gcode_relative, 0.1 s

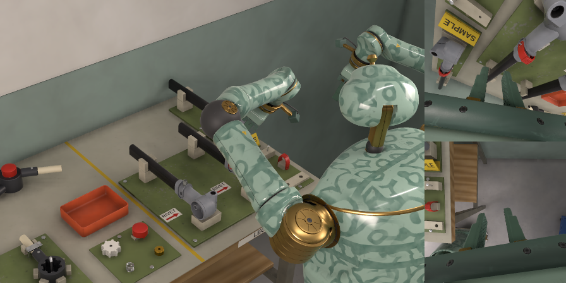R 505 -388 167, 33 9 -94, 26 -97 0, 30. L 561 -49 151, 46 12 -88, -36 93 -7, 24. Base. Camera -529 1110 1249, 59 -56 -59, -66 -75 5

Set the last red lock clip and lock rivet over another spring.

T2 G91 G1 X0.8 Y-10.8 Z-2.3 A0.5 B-1.4 C-3.4 S24.0
